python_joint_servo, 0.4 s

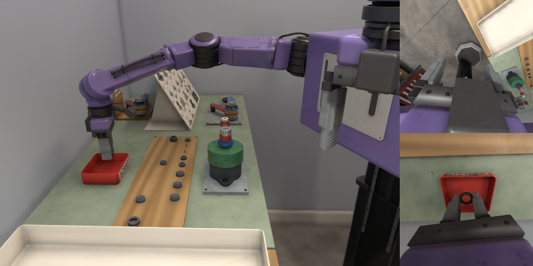R joints 96 40 65 51 -46 -92 50, 639 -391 64, 0 0 -100, 25 97 0, 31. L joints 151 68 62 118 72 135 -159, 375 282 333, 0 0 -100, 38 -92 0, 94. Torso joints 777. Base. Camera 660 511 500, -30 -86 -41, -94 34 -3
right.servo_j([1.681, 0.696, 1.141, 0.898, -0.798, -1.608, 0.881])
right.gripper.move(0.031)
left.servo_j([2.639, 1.181, 1.073, 2.054, 1.265, 2.348, -2.769])
left.gripper.move(0.094)
torso.move(0.777)
base.move(0.000, 0.000, 0.000)

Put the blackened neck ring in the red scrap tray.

right.servo_j([1.655, 0.683, 1.138, 0.877, -0.805, -1.580, 0.862])
right.gripper.move(0.022)
left.servo_j([2.638, 1.179, 1.073, 2.052, 1.265, 2.347, -2.769])
